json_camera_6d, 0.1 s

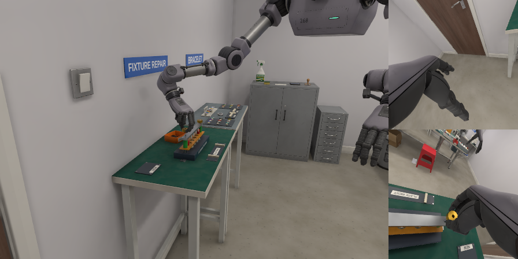R -38 -5 1117, 0 95 31, 71 22 -67, 20, tips 15 30 124, 22 64 125, 5 66 125, -12 43 56, -28 40 51. L 479 66 697, -1 95 30, 79 -18 59, 96, tips 15 12 123, 26 -105 124, 5 -106 125, -16 -106 122, -40 -102 103. Base. Camera 476, 1 -95 -30
{"right": {"position": [-0.038, -0.005, 1.117], "rotation": [0.702, -0.215, 0.679, 0.712, 0.216, -0.668], "gripper": 0.020, "thumb": [0.015, 0.030, 0.124], "index": [0.022, 0.064, 0.125], "middle": [0.005, 0.066, 0.125], "ring": [-0.012, 0.043, 0.056], "little": [-0.028, 0.040, 0.051]}, "left": {"position": [0.479, 0.066, 0.697], "rotation": [-0.618, -0.243, 0.748, 0.786, -0.181, 0.591], "gripper": 0.096, "thumb": [0.015, 0.012, 0.123], "index": [0.026, -0.105, 0.124], "middle": [0.005, -0.106, 0.125], "ring": [-0.016, -0.106, 0.122], "little": [-0.040, -0.102, 0.103]}, "base": [0.000, 0.000, 0.000]}

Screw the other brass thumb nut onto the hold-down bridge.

{"right": {"position": [-0.039, -0.004, 1.117], "rotation": [0.703, -0.216, 0.677, 0.711, 0.217, -0.669], "gripper": 0.005, "thumb": [0.018, 0.056, 0.114], "index": [0.021, 0.052, 0.120], "middle": [0.005, 0.051, 0.119], "ring": [-0.012, 0.043, 0.056], "little": [-0.027, 0.039, 0.051]}, "left": {"position": [0.479, 0.066, 0.697], "rotation": [-0.618, -0.243, 0.748, 0.786, -0.181, 0.591], "gripper": 0.096, "thumb": [0.015, 0.012, 0.123], "index": [0.026, -0.105, 0.124], "middle": [0.005, -0.106, 0.125], "ring": [-0.016, -0.106, 0.122], "little": [-0.040, -0.102, 0.103]}, "base": [0.000, 0.000, 0.000]}
